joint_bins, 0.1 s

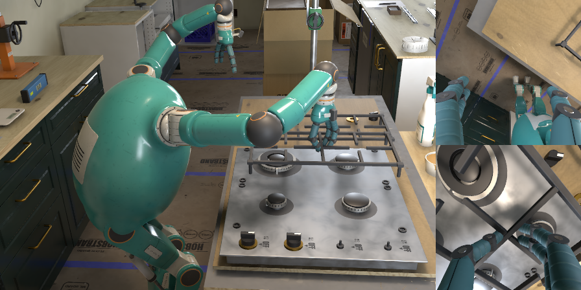R joints 106 100 -62 101 107 -102 14, 460 -414 145, 0 0 -100, 97 25 0, 22, tips 0 -16 144, 12 24 146, -12 22 146. L joints 121 78 -55 104 -66 115 -29, 447 241 231, 0 1 -100, 0 -100 -1, 126, tips 0 75 145, 12 -74 147, -12 -74 147. Torso joints 386. Base. Camera -376 -1555 868, 35 82 -45, 91 -42 -5

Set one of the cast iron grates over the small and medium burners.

123 141 127 131 131 132 118 15 128 128 128 128 128 128 128 128 128 128 128 128 128 128 128 128 255 128 128 128 128 128 128 128 128 128 128 128 128 128
